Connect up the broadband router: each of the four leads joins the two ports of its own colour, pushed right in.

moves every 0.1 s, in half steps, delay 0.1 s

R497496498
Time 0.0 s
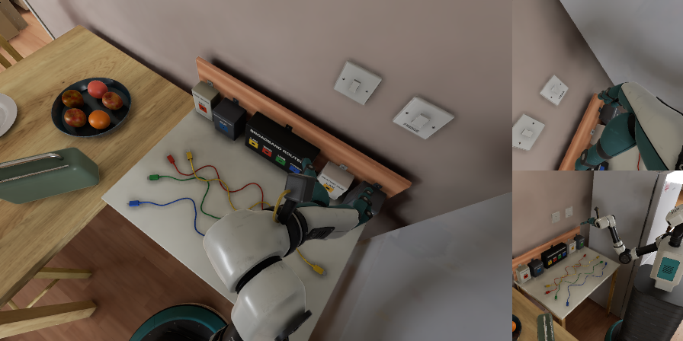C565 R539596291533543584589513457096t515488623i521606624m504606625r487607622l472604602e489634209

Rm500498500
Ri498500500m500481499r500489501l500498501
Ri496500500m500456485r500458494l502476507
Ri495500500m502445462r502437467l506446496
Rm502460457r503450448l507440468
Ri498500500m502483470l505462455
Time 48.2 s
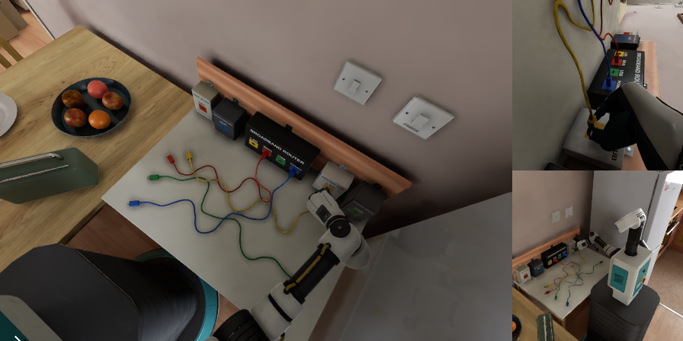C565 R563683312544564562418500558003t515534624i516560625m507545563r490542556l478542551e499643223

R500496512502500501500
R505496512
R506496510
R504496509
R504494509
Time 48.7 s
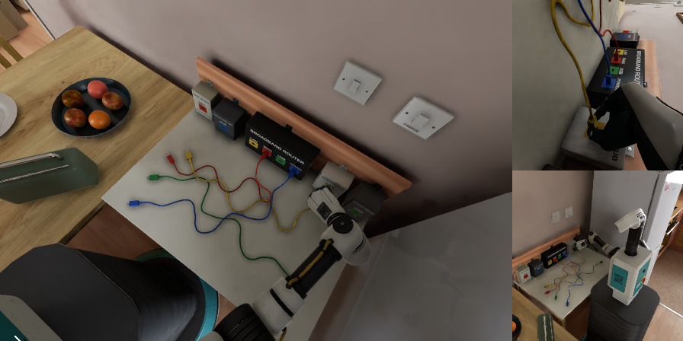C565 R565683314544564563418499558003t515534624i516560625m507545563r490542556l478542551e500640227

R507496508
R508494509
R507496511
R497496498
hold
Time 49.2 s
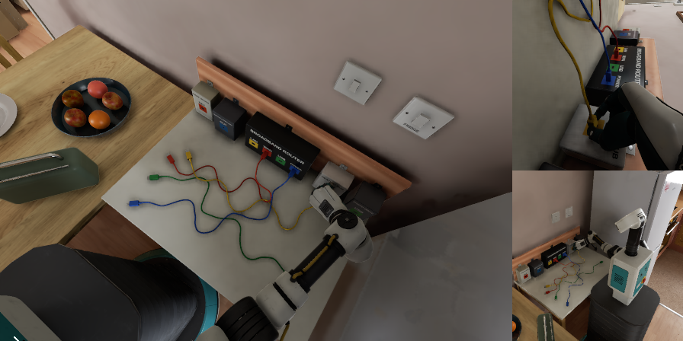C565 R566683316543565563418499557003t516535624i516560625m507545563r490542556l478542551e501637229

hold
hold
hold
hold
R500496500t502516495i503484494
R502496501t503526489i505473488m500500501r500500501l501499501
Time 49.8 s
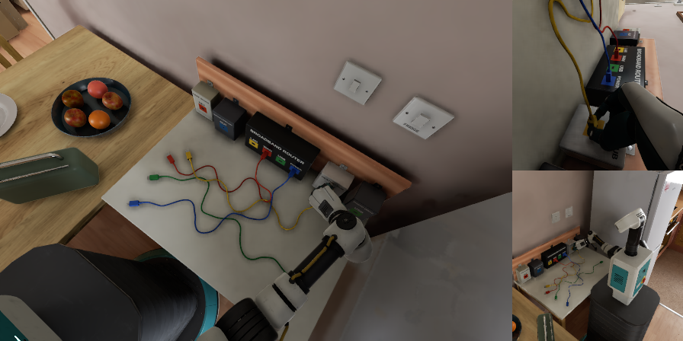C565 R566683315544564563418499558003t515535624i516560625m507545563r490542556l478542551e501638228

R505496503t505534484i507467483
R509496505i506466482r499501500
R513496510t504533484l500501499
R518496513m500500499
R519496515i506466482
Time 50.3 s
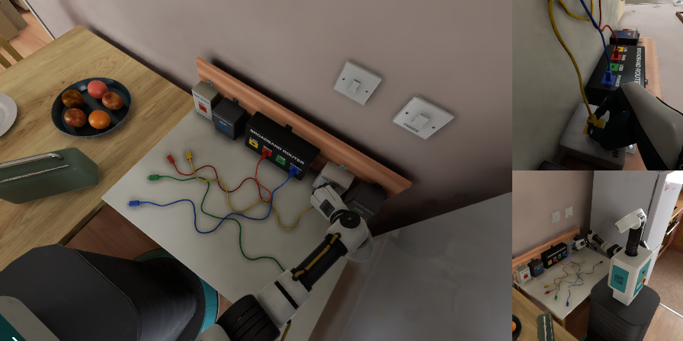C565 R566683316543565563418499557001t516536624i517560625m507545563r490543556l478542551e502636230

R518498513
R518498513
R518498513
R509498508
R500498500
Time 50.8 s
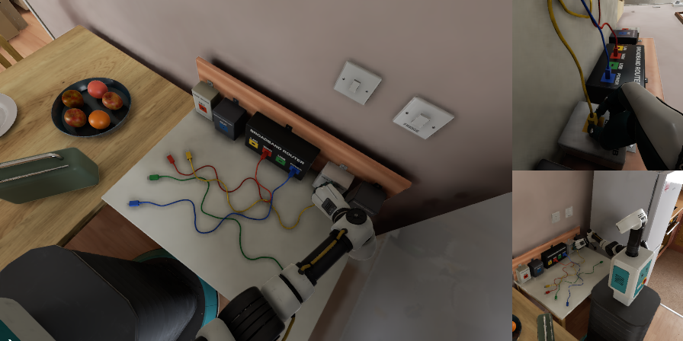C565 R567682317542565563418498557000t517538623i516561625m507545562r489543556l478542551e504631234

R498498499
hold
R499498502t504532483
hold
R501498503
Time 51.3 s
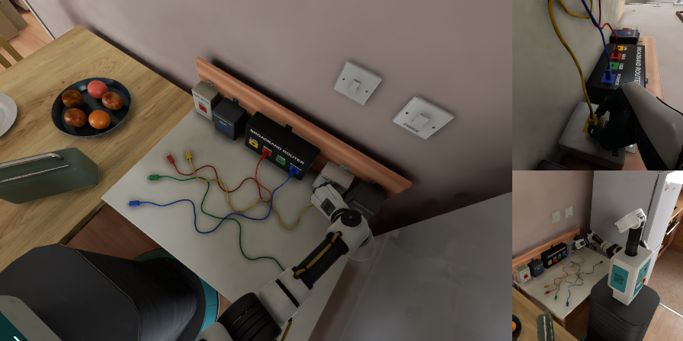C565 R567683317543564563418499557001t516537623i516561625m507545562r489543556l478542551e502635231

Rt502517493i503481493
R500496500t501500500i500500501
Rt500498500i500502500
Rt500496500i500504500
Rt500491500i500506499m500499503r500499502l500499501
Ri499506499m500499507r500500504l501498505
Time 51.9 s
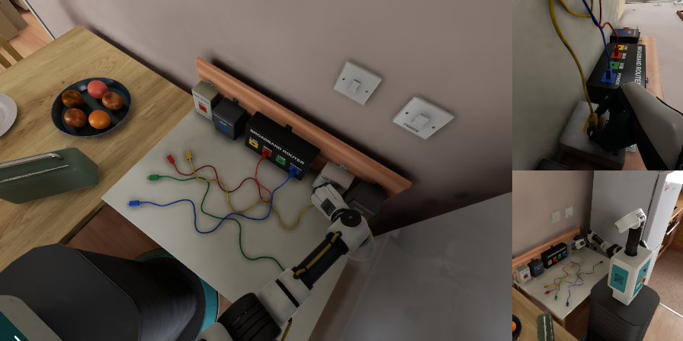C565 R567683317544564563418499558008t516532624i516566625m507544563r490543557l478542551e502636231

Rt499494501i499504500m500498507r500499504l500499503
Ri499501500m500500506l501498505
Rt500502500i500499500m499500506r500498506l501499505
R496496500t500507499i501493499m499501502r500499504l501499503
Rt500511497i501490498m500500497r500500499l500501498
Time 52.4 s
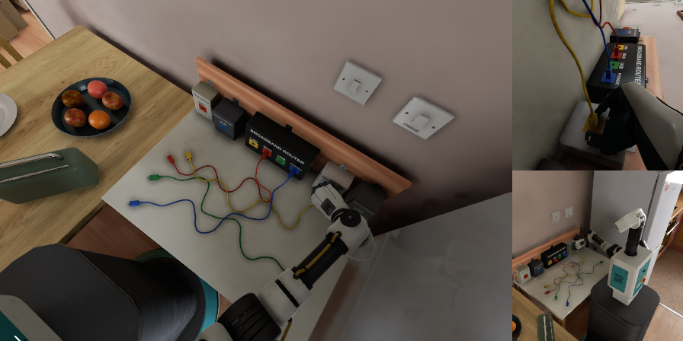C565 R567683317544564563418499558012t516529624i516568625m506543573r490541564l479539559e502636231

R494484494t500507498i500493498m500500498r500500498l500501498
R488464484498504499500t500494500i500504500r500500499
R484450472498514499500t499483502i499513501m500500502r500499503l500500502
R475450463497526501500t499481502i499515502m500500502
R472456456499536502500t500487501m500500502r500500502
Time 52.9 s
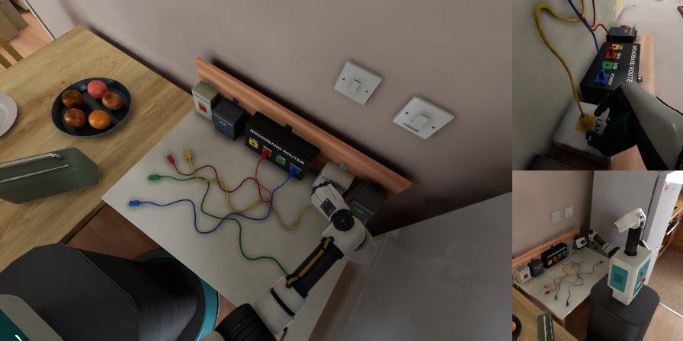C565 R565676312549565558423500564023t515521624i515575625m506543572r490540564l478540558e499644222

R470462452499540502500m500500502r500500502l501500501
R467466449499542502500
R466472443498542503500t500499500
R464476438498542503500l500499501
R465480433498542503500
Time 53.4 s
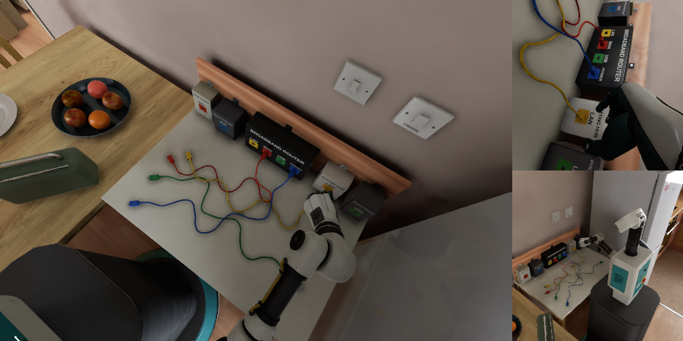C565 R559669300562567540446500584031t515515624i515579626m506543574r490540566l479540559e490654209

R464484431499544502500
R466490432499544502500
R466496432499542502500
R467500430498542503500
R468504428498542503500
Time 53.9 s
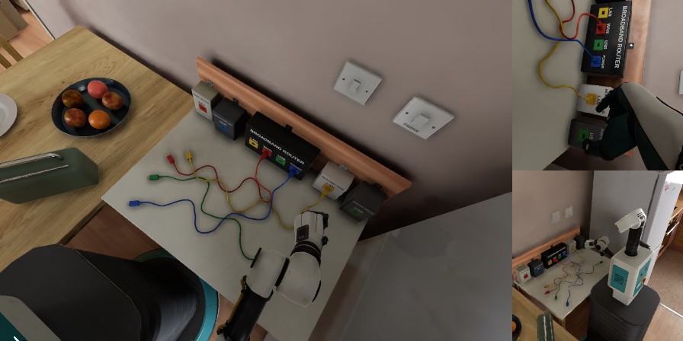C565 R551667281571569514481500598032t515514624i515579626m506543574r490540566l478539560e477662195

R468508431500544504500
R471512435501542503500
R472516440499542502500
R474520441499542502500
R475522447498542503500
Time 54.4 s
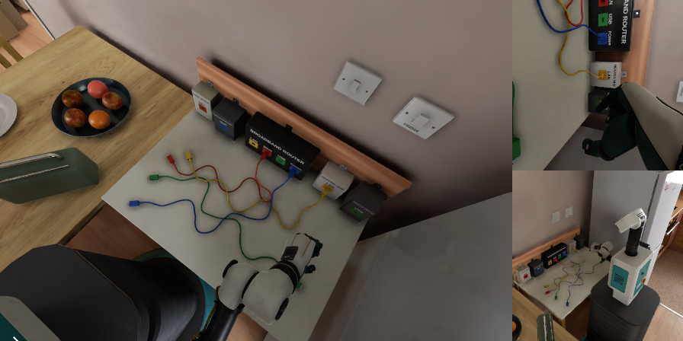C565 R545670266570571492512499599032t515514624i515579626m506543574r490540566l478539560e466665190

R480526451500542504500
R483528458501542503500
R486532464501542503500
R488534470501542503500
R491530479501538503500
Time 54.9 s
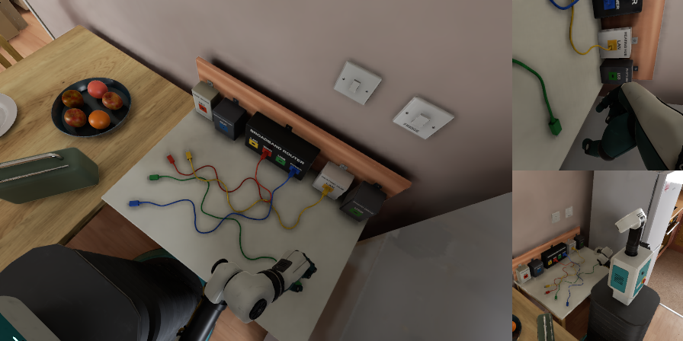C565 R541679253560573467548500588032t515514624i515579626m506543574r490540566l478539560e452668193

R495526485499534502500
R497524494499526502500
R498522496500518500500
R498516499500512500500
hold
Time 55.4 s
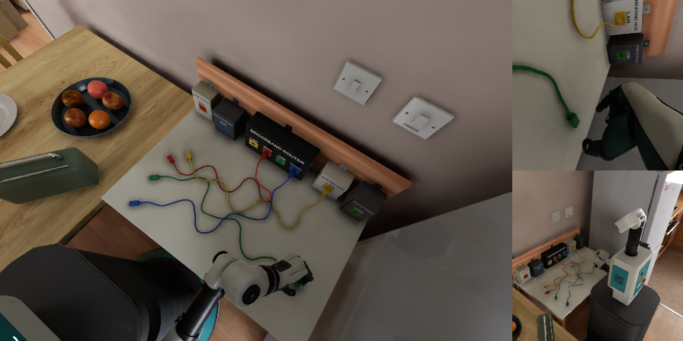C565 R540685251551574456565500576032t515514624i515579626m506543574r490540566l478539560e449669197

hold
hold
R499510502t500505500i500494500
R499524502
R500534500t500505500i500493500
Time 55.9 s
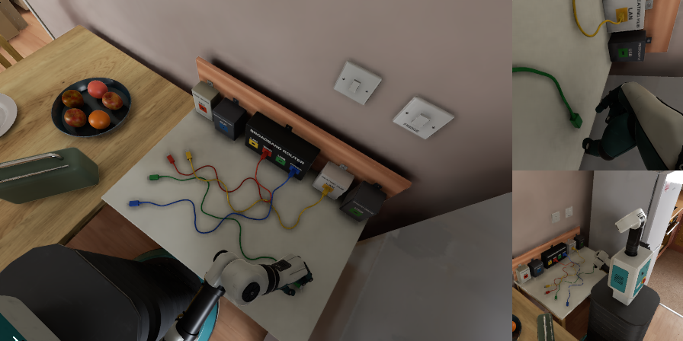C565 R540687251551574456566500576026t515518624i515575626m506543574r490540566l478539560e449669197

R498530499502500501500t500504500i500493500
R498524499t500504500i500493500
R497516501t500504500i500493499
R499508502t500504500i501492499
Rt500504500
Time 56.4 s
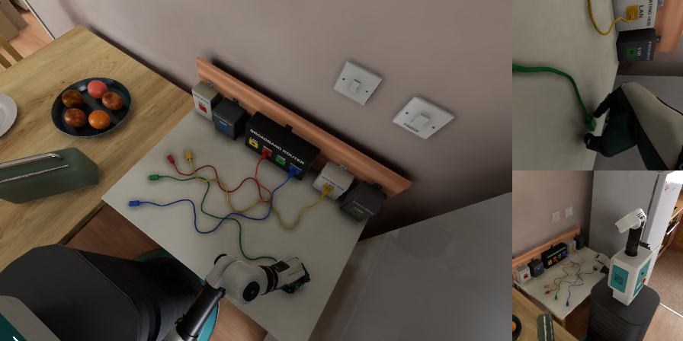C565 R540693251550574456566500575017t515523624i515566625m506543574r490540566l478539560e448669196

Rt500505500i500496500
Rt500505500i500496500
Rt500505500i500496500
Rt500505500i501496500
Rt500505500i501496500
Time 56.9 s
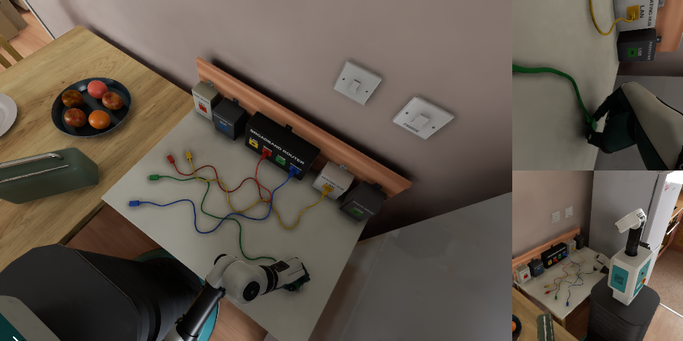C565 R540693251550574456566500576006t515530625i516558626m506543574r490540566l478539560e448669196

Rt500503499i500497499r500500499
Rt501508497i501493497m500500498r500501498l501500498
Rt501512496i502488495m500500497r500500497
Rt501513496m500500497r500500497l501501497
R497484501500498500500m500500497r500500497
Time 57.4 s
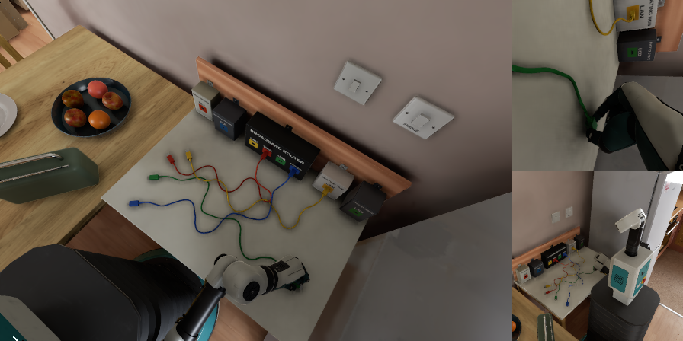C565 R540693251550575456566500576004t515531624i516557625m506543571r490540564l479539557e448669196

R496462500500494500500m500500497r500500497l501500497
R496444500500486500500m500500497r500500497l500500498
R497442505498472499500m500500497r500500497l500500498
R503448511498462499500m500500497r500501497l500500498
R506454517500458500500
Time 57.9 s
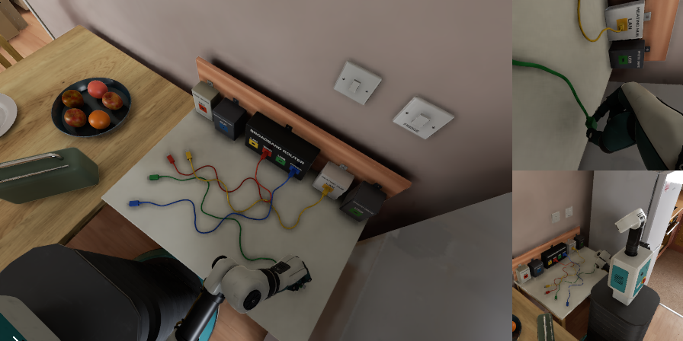C565 R540684251556574463556500583004t515532624i516557625m506543567r490540560l479540554e449668194

R509458524500458500500m500500497r500501498l500501498
R511464529500458500500
R515470534500456500500
R517476538502456501500m500501499r500501499l500501499
R521482540502458501500
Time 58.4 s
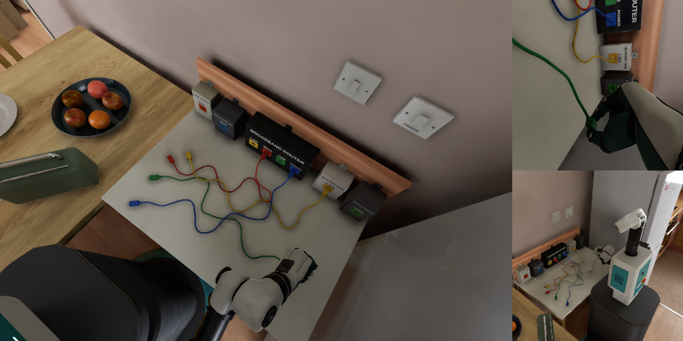C565 R544676259566574486520501598004t515532624i516557625m507544564r490541557l478541552e463665184

R523488544502458501500
R524494546500458500500t502512497m500501499r499501499
R525502549500456500500
R527508550500456500500
R528514548502456501500
